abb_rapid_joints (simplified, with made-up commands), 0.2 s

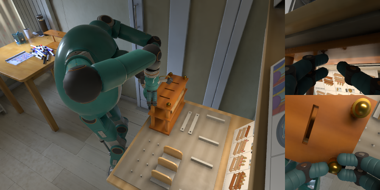R joints 119 92 -101 134 -71 77 -28, 315 -266 189, 1 1 -100, -3 -100 -1, 10, tips 0 -14 129, 12 14 130, -12 13 131. L joints 74 20 -84 115 -164 62 160, 359 -185 43, 47 -64 -61, 80 59 0, 12, tips 0 15 145, 12 -14 147, -12 -14 147. Torso joints 483. Base. Camera 323 -867 753, -6 75 -66, 100 4 -5
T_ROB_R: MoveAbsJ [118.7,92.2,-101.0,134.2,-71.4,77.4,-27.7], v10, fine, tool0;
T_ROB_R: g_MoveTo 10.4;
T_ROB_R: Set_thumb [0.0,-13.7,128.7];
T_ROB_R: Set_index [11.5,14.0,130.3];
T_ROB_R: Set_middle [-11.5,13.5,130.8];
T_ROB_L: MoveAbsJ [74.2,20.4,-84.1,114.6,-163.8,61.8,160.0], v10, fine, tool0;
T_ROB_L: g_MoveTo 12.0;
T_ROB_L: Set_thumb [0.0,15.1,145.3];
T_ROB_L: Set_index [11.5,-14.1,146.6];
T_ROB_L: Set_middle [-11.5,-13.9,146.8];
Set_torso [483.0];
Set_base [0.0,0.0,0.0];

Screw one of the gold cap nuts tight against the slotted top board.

T_ROB_R: MoveAbsJ [120.8,92.3,-103.7,134.0,-71.2,76.3,1.2], v60, fine, tool0;
T_ROB_R: g_MoveTo 0.0;
T_ROB_R: Set_thumb [0.0,-9.1,126.4];
T_ROB_R: Set_index [11.5,9.0,128.0];
T_ROB_R: Set_middle [-11.5,8.9,127.8];
T_ROB_L: MoveAbsJ [74.0,20.2,-84.4,114.2,-163.9,61.8,160.0], v20, fine, tool0;
T_ROB_L: g_MoveTo 13.8;
T_ROB_L: Set_thumb [0.0,15.0,145.1];
T_ROB_L: Set_index [11.5,-16.4,148.4];
T_ROB_L: Set_middle [-11.5,-14.2,146.9];
Set_base [-0.1,0.1,0.0];
